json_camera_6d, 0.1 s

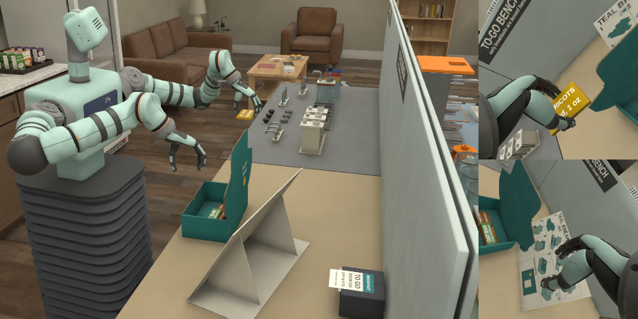R -141 18 1255, 2 92 40, 98 -11 19, 52, tips 12 7 105, 18 72 105, 4 72 105. L 26 -168 1667, 1 91 42, -97 -10 23, 50, tips 13 -8 105, 18 -70 105, 4 -71 105. Base. Camera 878, -1 -91 -41
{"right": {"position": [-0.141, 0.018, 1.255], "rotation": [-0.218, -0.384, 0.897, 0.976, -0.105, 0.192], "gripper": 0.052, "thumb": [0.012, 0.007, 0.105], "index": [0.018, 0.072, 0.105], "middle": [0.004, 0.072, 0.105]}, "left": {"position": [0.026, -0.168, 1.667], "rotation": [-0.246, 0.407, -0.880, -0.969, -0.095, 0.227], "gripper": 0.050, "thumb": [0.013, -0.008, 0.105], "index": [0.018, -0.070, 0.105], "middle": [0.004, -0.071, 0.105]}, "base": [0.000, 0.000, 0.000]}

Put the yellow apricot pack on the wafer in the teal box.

{"right": {"position": [-0.128, 0.024, 1.271], "rotation": [-0.466, -0.290, 0.836, 0.883, -0.214, 0.418], "gripper": 0.051, "thumb": [0.013, 0.007, 0.105], "index": [0.018, 0.072, 0.105], "middle": [0.004, 0.072, 0.105]}, "left": {"position": [-0.005, -0.127, 1.662], "rotation": [-0.251, 0.407, -0.878, -0.968, -0.099, 0.231], "gripper": 0.035, "thumb": [0.014, -0.027, 0.102], "index": [0.018, -0.059, 0.104], "middle": [0.004, -0.064, 0.104]}, "base": [0.000, 0.000, 0.000]}
